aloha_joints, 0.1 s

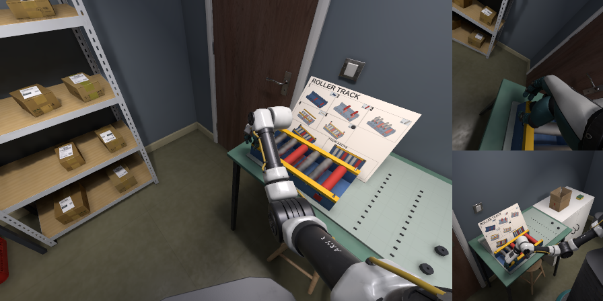R joints 40 6 74 14 -78 -16, 634 -248 97, 0 -1 -100, 97 25 0, 32, tips 16 23 124, 24 70 125, 6 71 125, -10 41 66, -22 39 59. Torso joints 448. Base. Camera 72 -18 653, 69 -14 -71, -20 -98 0
[0.695, 0.101, 1.295, 0.252, -1.366, -0.271, 0.34, 0.016, 0.023, 0.124, 0.024, 0.070, 0.125, 0.006, 0.071, 0.125, -0.010, 0.041, 0.066, -0.022, 0.039, 0.059, 0.448, 0.000, 0.000, 0.000]

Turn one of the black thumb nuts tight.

[0.713, 0.179, 1.255, 0.336, -1.355, -0.301, 0.34, 0.016, 0.023, 0.124, 0.023, 0.069, 0.125, 0.006, 0.071, 0.125, -0.010, 0.040, 0.066, -0.021, 0.039, 0.059, 0.448, 0.000, 0.000, 0.001]
